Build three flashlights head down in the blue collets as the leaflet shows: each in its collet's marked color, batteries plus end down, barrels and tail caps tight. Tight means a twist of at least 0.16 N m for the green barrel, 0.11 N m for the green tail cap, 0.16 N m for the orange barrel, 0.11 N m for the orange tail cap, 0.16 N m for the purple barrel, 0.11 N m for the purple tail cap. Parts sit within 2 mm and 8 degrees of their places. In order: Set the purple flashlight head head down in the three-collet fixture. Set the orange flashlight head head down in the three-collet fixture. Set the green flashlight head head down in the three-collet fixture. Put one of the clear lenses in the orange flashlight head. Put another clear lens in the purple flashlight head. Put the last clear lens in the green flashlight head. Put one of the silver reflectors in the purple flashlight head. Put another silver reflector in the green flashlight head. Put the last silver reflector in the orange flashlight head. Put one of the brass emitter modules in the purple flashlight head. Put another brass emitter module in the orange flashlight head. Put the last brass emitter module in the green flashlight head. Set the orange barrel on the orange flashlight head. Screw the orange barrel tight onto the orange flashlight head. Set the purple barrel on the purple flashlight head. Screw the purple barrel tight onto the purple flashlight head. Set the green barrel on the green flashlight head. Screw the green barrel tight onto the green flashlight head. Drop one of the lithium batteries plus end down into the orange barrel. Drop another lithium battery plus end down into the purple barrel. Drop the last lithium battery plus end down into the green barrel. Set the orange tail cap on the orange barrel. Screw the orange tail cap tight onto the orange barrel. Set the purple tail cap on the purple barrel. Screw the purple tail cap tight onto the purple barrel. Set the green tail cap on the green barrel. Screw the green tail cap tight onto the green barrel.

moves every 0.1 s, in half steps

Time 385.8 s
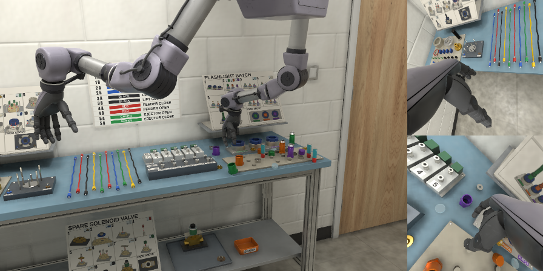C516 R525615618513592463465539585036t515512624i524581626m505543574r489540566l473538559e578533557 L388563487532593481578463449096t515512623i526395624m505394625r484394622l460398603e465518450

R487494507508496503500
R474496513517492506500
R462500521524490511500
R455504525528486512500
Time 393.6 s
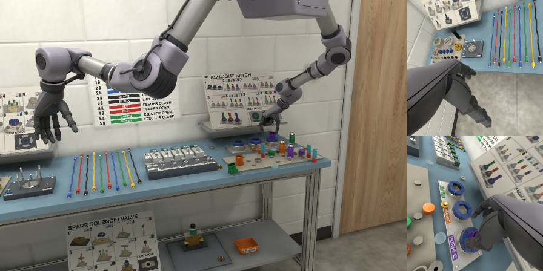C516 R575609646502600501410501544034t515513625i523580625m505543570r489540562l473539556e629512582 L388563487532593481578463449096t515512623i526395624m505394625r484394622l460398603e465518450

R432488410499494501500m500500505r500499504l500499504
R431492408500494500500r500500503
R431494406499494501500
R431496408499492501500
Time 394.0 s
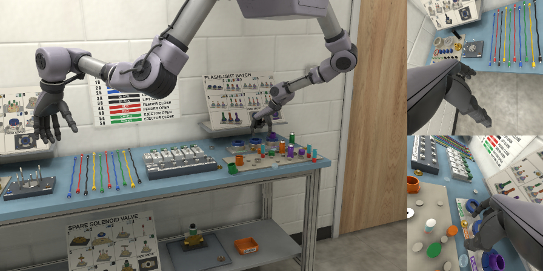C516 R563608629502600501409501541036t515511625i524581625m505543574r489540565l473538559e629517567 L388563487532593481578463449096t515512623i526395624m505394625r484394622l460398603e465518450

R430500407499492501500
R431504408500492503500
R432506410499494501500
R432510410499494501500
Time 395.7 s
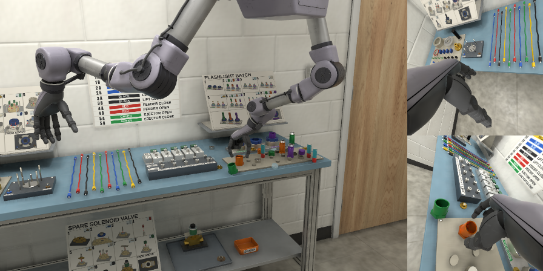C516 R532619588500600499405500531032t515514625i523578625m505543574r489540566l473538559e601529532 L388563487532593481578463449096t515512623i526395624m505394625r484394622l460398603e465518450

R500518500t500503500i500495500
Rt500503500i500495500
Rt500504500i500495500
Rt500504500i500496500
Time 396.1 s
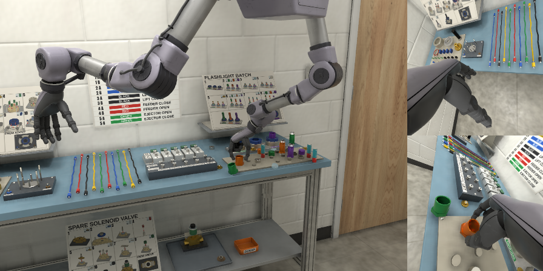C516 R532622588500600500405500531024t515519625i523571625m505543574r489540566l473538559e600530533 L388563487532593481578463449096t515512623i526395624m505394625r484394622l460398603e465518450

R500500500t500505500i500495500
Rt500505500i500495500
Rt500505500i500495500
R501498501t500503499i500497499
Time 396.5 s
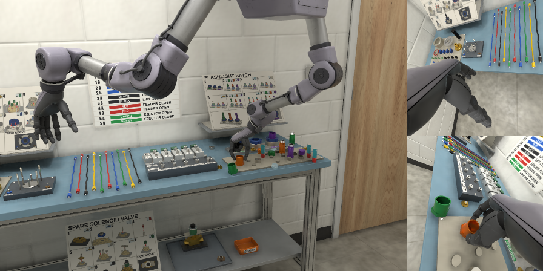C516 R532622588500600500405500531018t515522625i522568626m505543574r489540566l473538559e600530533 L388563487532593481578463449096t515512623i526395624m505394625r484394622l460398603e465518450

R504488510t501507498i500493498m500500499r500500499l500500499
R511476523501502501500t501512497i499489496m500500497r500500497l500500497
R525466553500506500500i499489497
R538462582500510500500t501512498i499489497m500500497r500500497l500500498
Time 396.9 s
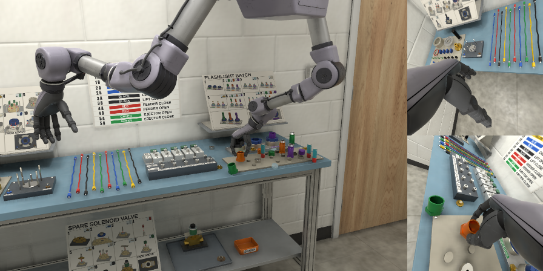C516 R534618593500600500405500532016t514523624i522567625m505543571r489540563l473538557e604529535 L388562487532593481578463449096t515512623i526395624m505394625r484394622l460398603e465518450

R545464601500512500500t502512498m500500497r500500497l500500498
R547468606500512500500m500500497l500500498
R549478608500512500500m500500497r500500497l500500498
R549486608501512499500
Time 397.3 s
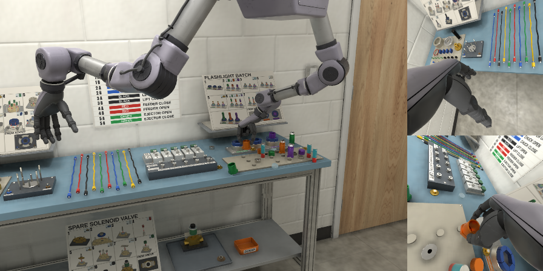C516 R542612611500600500408500539016t514524624i522567625m505543568r489540560l473538555e614527552 L388563487532593481578463449096t515512623i526395624m505394625r484394622l460398603e465518450

R550490609501512499500t503511498m500500497r500501497l500501498
R547490606500512500500
R549490608500512500500
R545490601500512500500m500501498r500501499l500501499
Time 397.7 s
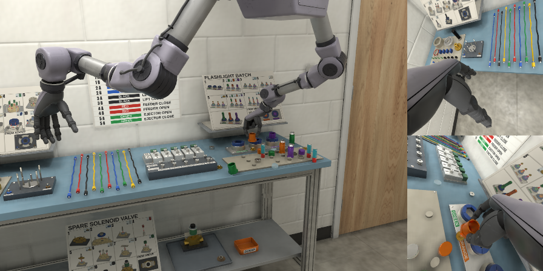C516 R554610636500600499412500548016t515524624i522567625m505543565r488541557l473539552e618523570 L388563487532593481578463449096t515512623i526395624m505394625r484394622l460398603e465518450

R533500573501510499500
R521510543
R508510514
R503504506
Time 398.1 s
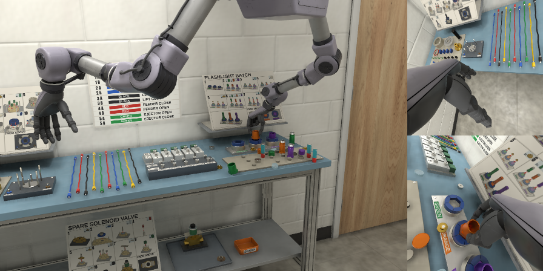C516 R559611647500600500414500552017t515524624i522567625m505544563r488542556l472540552e617521577 L388563487532593481578463449096t515512623i526395624m505394625r484394622l460398603e465518450

hold
hold
hold
hold
R500502500500502503500
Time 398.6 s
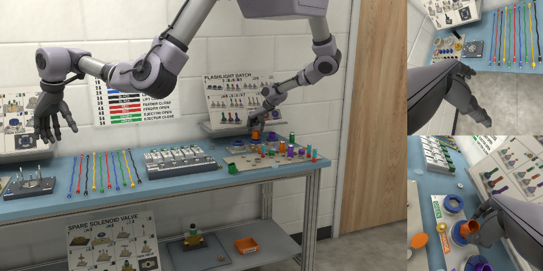C516 R558611647500600500414500552017t515524624i522567625m505544563r488542556l472540552e617521577 L388563487532593481578463449096t515512623i526395624m505394625r484394622l460398603e465518450

R500506500
R501508499
R500508500
R500510500
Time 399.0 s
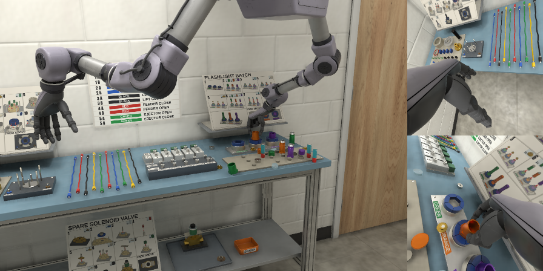C516 R558612647499600500415499552017t515524624i522567625m505544563r488542556l472540552e616521577 L388563487532593481578463449096t515512623i526395624m505394625r484394622l460398603e465518450

R500514500
R500518500
R500518500
R499512499
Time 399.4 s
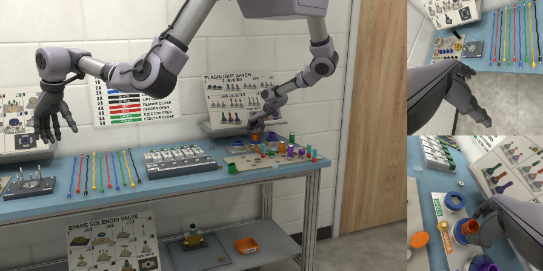C516 R558615647499600500415499552017t515524624i522567625m505544563r488542556l472540552e614522577 L388563487532593481578463449096t515512623i526395624m505394625r484394622l460398603e465518450

hold
R500500500
hold
Rt501509498i499491498m500501500r500501500l500501499
Rt501503499i500497499m500501500l500500499
R500500500500498500500t500499500i500501500m500499500r500499500l500499500
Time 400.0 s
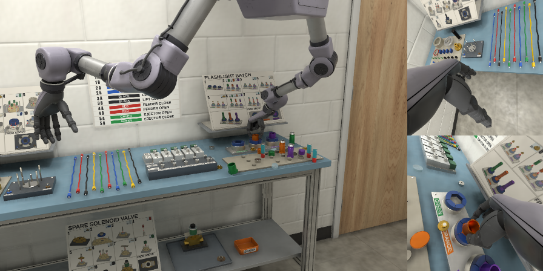C516 R558616647499600500415499552018t515523624i522567625m505545563r488543556l472540551e613523577 L388563487532593481578463449096t515512623i526395624m505394625r484394622l460398603e465518450

R500502500500500500500m500499500r500499500l500499501
Rt500499500i500501500
Rt500499500i500501500
R500496500t500497500i500503500
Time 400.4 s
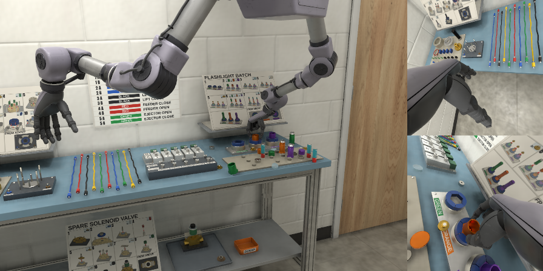C516 R558616647499600500415499552020t515521624i522569625m505544563r488542556l472539552e613523577 L388563487532593481578463449096t515512623i526395624m505394625r484394622l460398603e465518450

R501484499t500494500i500506500m500500503r500499503l500500502
R497470491501494499500t500492500i501509500m500500506r500499505l500499505
R484472463506474497500t500492500i501509500m500500506r500498506l500498505
R467484429510450496500m500500506r500499506l500499504
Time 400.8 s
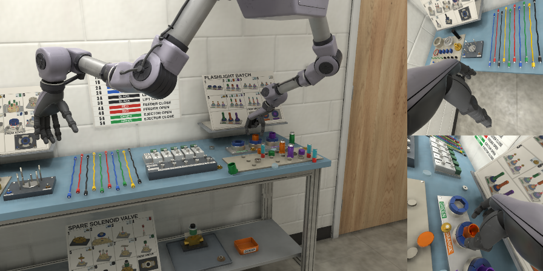C516 R557611643500600503409499542034t515512624i523579626m505544569r489540562l473538557e617521576 L388563487532593481578463449096t515512623i526395624m505394625r484394622l460398603e465518450

R458498408513438496500i500503500m500500505l500500503
R454502401513432496500m500500504r500500503l500500502
R455504402513430499500
R455504402514428500500
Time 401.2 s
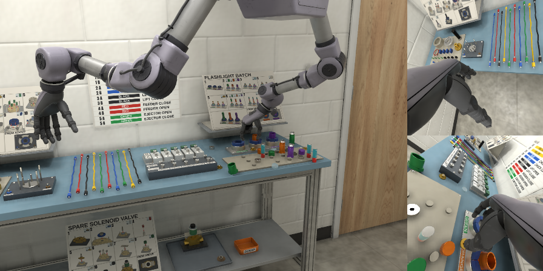C516 R548611623499599513400500495037t515511624i524581626m505544574r489540566l473538559e617524568 L388563487532593481578463449096t515512623i526395624m505394625r484394622l460398603e465518450

R454504401513428502500
R455504402513432505500
R455504402511430506500
R458506402511430506500
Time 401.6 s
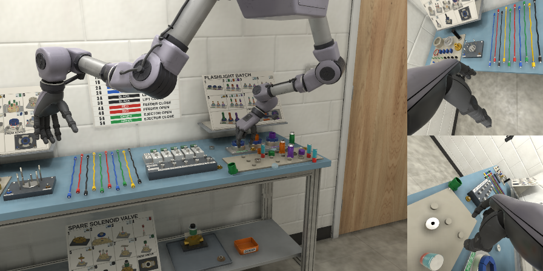C516 R540612606490598519411500454037t515511624i524581626m505544574r489540566l473538559e613527558 L388563487532593481578463449096t515512623i526395624m505394625r484394622l460398603e465518450

R457504404511430509500
R458504402510430510500
R458504402508430512500
R457504406508432512500
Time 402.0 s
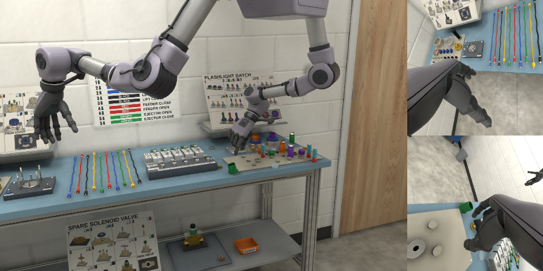C516 R530613584472594517448500414037t515511624i524581626m505544574r489540566l473538559e604530547 L388563487532593481578463449096t515512623i526395624m505394625r484394622l460398603e465518450

R458504411507432513500
R461506414504434513500
R471512437503452509500
R482516463501472504500
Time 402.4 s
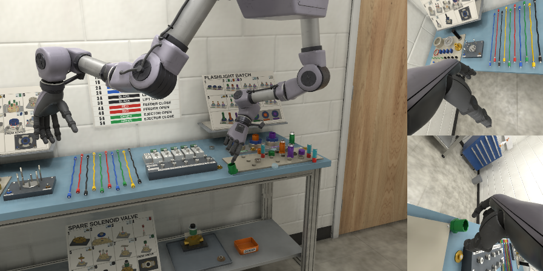C516 R522615568460591507485501401037t515511624i524581626m505544574r489540566l473538559e592532539 L388562487532593481578463449096t515512623i526395624m505394625r484394622l460398603e465518450

R492512486
R496504496
hold
hold
R503508500500498500500t501504500i500497500
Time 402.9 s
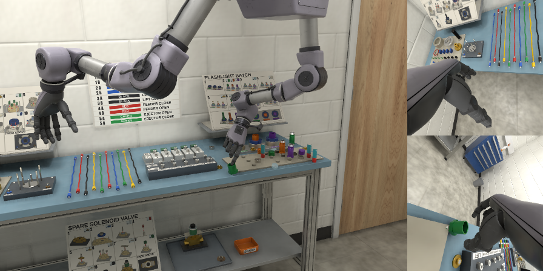C516 R522616567459591506488501401037t515511624i524581626m505544574r489540566l473538559e589532538 L388563487532593481578463449096t515512623i526395624m505394625r484394622l460398603e465518450

R503518500499498501500t501505500i500495500
R503526500t500505500
R503530500t500504500i500495500
R500528500t500503500i500495500
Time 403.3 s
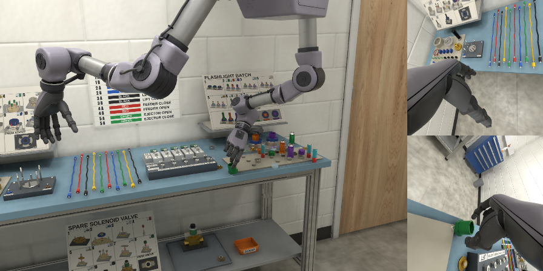C516 R522620567459591505489500401029t515516624i523576626m505544574r489540566l473538559e588533541 L388563487532593481578463449096t515512623i526395624m505394625r484394622l460398603e465518450

R500522500t500503500i500495500
R500512500t500504500i500495500
Rt500504500i500495500
Rt500504500i500495500
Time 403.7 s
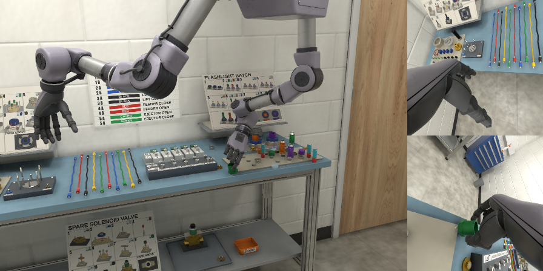C516 R522623567459591505489500401020t515521624i522568626m505544574r489540566l473538559e587533542 L388563487532593481578463449096t515512623i526395624m505394625r484394622l460398603e465518450

Rt500504500i500495500
Rt499500500i500499500
R500498500t500504499i499496499r500500499
R501488510500504503500t501509498i499492497m500500497r500500497l500500498
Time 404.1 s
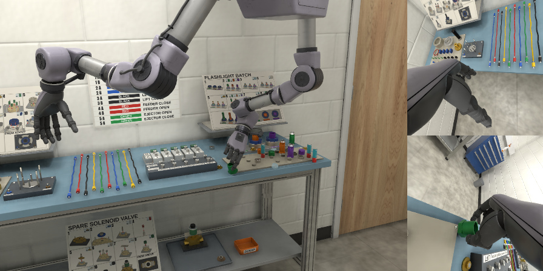C516 R522623567459591505488500401018t515522624i522567626m505544574r489540565l473538559e587533542 L388563487532593481578463449096t515512623i526395624m505394625r484394622l460398603e465518450

R505476523500510503500t502512498i499489497
R511468553498524504500m500500497r500500497l500500497
R517464580498538507500t501512498i499489497m500500497r500500497
R520462601498546510500m500500497r500500497l500500498
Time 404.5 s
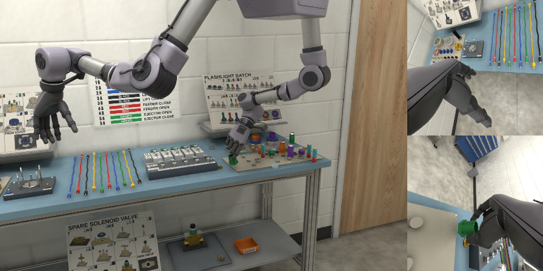C516 R524616580457589513469499405017t514523624i522566625m505544569r489540561l473538556e595532546 L388563487532593481578463449096t515512623i526395624m505394625r484394622l460398603e465518450

R522464603500548511500t502511498m500500497r500500497l500500498
R522472605501550513500
R522478608501552513500m500500497r500501497l500501498
R522484608502552511500
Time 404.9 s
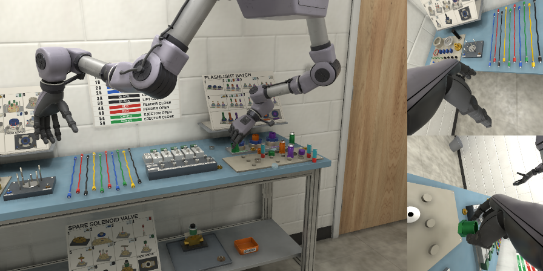C516 R529611602457586528438495422017t514523624i522566625m505544566r488540558l473538553e609529558 L388563487532593481578463449096t515512623i526395624m505394625r484394622l460398603e465518450

R520486610505552512500m500500497l500501498
R522492608505552512500r500501499l500501498
R523494613507554510500
R522498608508552509500m500501499r500502499l500501499
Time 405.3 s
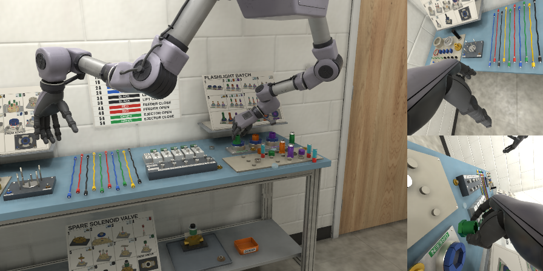C516 R533608625465582545415492448017t514523624i522566625m505544564r488542556l472539551e614525566 L388563487532593481578463449096t515512623i526395624m505394625r484394622l460398603e465518450

R518502601508548509500
R513510575505536506500
R508514544506522503500
R504512519
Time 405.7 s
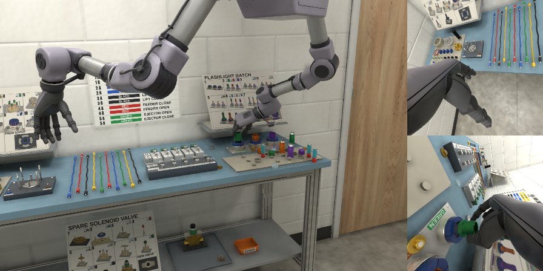C516 R535610638473579555406490468017t514523624i522566625m505545563r488543556l472540551e612525571 L388563487532593481578463449096t515512623i526395624m505394625r484394622l460398603e465518450

hold
hold
hold
R501502499500506500500
R501504499500510503500
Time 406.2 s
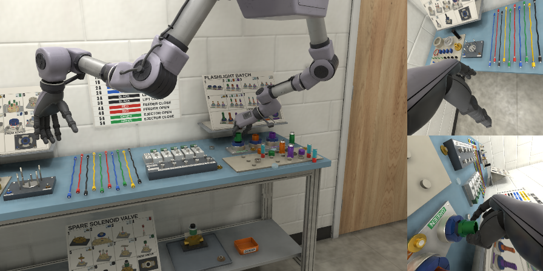C516 R536611639474579556405490469017t514523624i522566625m505545563r488543556l472540551e612525570 L388563487532593481578463449096t515512623i526395624m505394625r484394622l460398603e465518450

R502506496500508503500
R501506499500506503500
R500506500
R500506500
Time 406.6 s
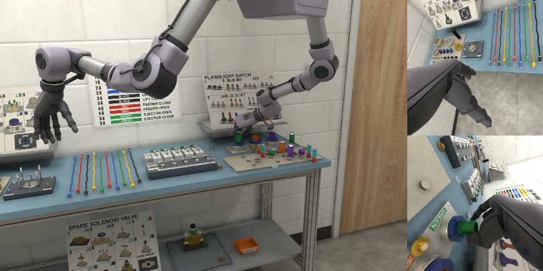C516 R536612638475578557404488474017t514523624i522566625m505545563r488543556l472540551e611526569 L388563487532593481578463449096t515512623i526395624m505394625r484394622l460398603e465518450

R500508500
R500512500
R500516500
R500518500
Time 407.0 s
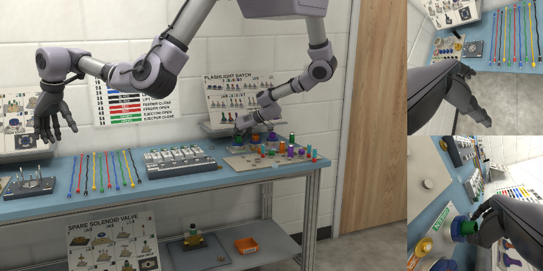C516 R536614638475578557404488474017t514523624i522566625m505545563r488543556l472540551e610526570 L388563487532593481578463449096t515512623i526395624m505394625r484394622l460398603e465518450

R500512500
hold
Rt503511498
hold
Rt502508499i499491498
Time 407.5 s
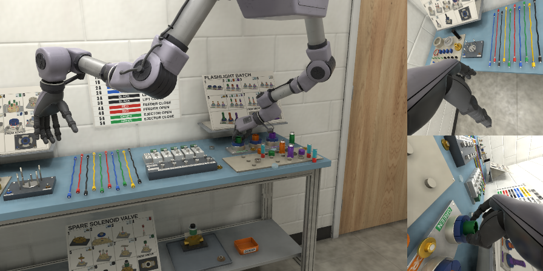C516 R536616638475578557404488474017t515523624i522566625m505545563r488543556l472540551e609526571 L388563487532593481578463449096t515512623i526395624m505394625r484394622l460398603e465518450

R500502500500498500500t501503499i500497499
Rt499500500i500501500
Rt500499500
Ri500501500
R500500500500502500500t500499500
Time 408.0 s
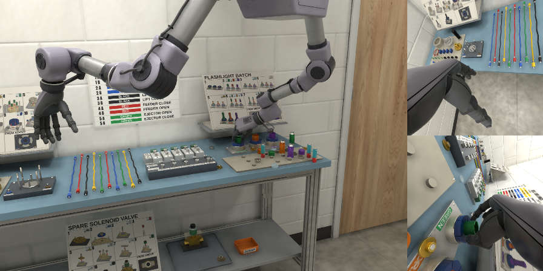C516 R536616638474578557404488473020t514522624i522568626m505545563r488543556l472540551e609526571 L388563487532593481578463449096t515512623i526395624m505394625r484394622l460398603e465518450

R500498500t500497500i500503500
R501484499500500500500t501494500i501508500m500499503r500499503l500499502
R504470493500496497500t501493500i501509500m500499507r500499505l500499504
R521466464495484488500m500498507r500499505l500499504
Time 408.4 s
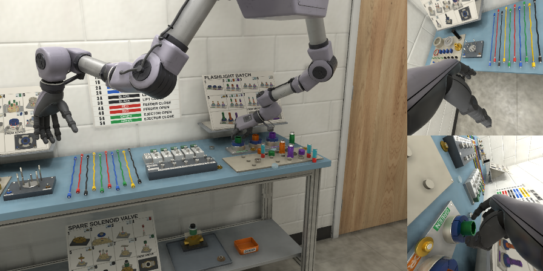C516 R536614638475578557404488473027t515517624i523574626m505544565r488542557l472539552e611526570 L388563487532593481578463449096t515512623i526395624m505394625r484394622l460398603e465518450

R538470432491470481500t500498500m500500506r500499505l500499505
R553478410488460476500m500500504r500499505l500499504
R553484404490456474500m500501503r500499504l500499503
R553490401493456471500m500500502
